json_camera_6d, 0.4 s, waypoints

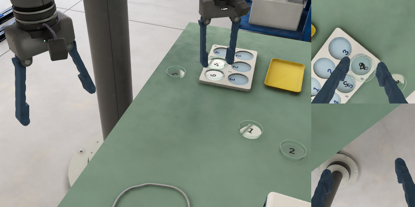R -186 -5 624, 0 77 64, -75 42 -51, 124. L 164 -119 881, 3 86 51, -98 12 -15, 54. Camera 535, 0 -77 -64
{"right": {"position": [-0.186, -0.005, 0.624], "rotation": [0.665, 0.472, -0.578, -0.747, 0.424, -0.512], "gripper": 0.124}, "left": {"position": [0.164, -0.119, 0.881], "rotation": [0.191, 0.500, -0.845, -0.981, 0.124, -0.149], "gripper": 0.054}}

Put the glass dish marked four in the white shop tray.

{"right": {"position": [-0.186, -0.005, 0.624], "rotation": [0.665, 0.473, -0.578, -0.747, 0.423, -0.513], "gripper": 0.124}, "left": {"position": [0.196, -0.173, 0.962], "rotation": [0.192, 0.511, -0.838, -0.981, 0.126, -0.148], "gripper": 0.050}}
